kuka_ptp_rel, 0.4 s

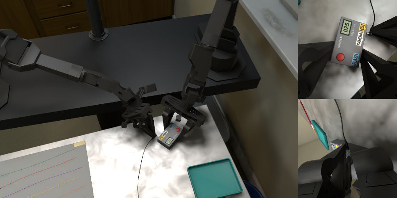R joints 71 49 63 -46 33 -28, 355 143 21, 58 49 -65, -50 -43 -76, 6. L joints 38 5 132 28 12 144, 361 211 15, 36 -40 -84, -75 -66 0, 49. Camera 808 79 861, -58 7 -81, 17 98 -3

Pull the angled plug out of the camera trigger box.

R: PTP_REL {A1 1.17, A2 -0.83, A3 1.63, A4 -1.41, A5 0.43, A6 2.43}
R: GRIP(1.2)
L: PTP_REL {A1 -0.18, A2 0.04, A3 0.01, A4 1.67, A5 0.11, A6 -1.76}
L: GRIP(44.4)
